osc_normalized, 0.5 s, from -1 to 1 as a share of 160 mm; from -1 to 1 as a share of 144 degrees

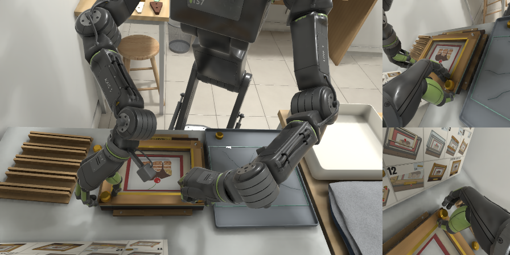R 621 -52 856, 0 1 -100, 78 -63 -1, 33, tips 18 23 124, 24 71 125, 7 71 126, -10 40 65, -22 39 59. L 523 159 856, 1 0 -100, 21 98 0, 36, tips 15 -22 124, 24 -75 126, 6 -72 125, -9 -41 63, -21 -39 58. Base. Camera 828 210 1452, -63 -20 -75, -39 92 9

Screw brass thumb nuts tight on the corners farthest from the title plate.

[0.005, -0.005, 0.005, -0.002, -0.002, 0.220, 0.81, -0.018, 0.133, -0.020, -0.007, -0.093, -0.012, -0.006, -0.065, -0.012, 0.000, 0.000, 0.000, -0.002, 0.000, -0.007, -0.001, -0.003, 0.001, 0.000, 0.000, 0.000, 0.30, 0.000, 0.000, 0.000, -0.004, 0.016, 0.002, 0.000, 0.000, 0.000, 0.000, 0.000, 0.019, 0.000, 0.000, 0.000, 0.001, 0.001, 0.000]
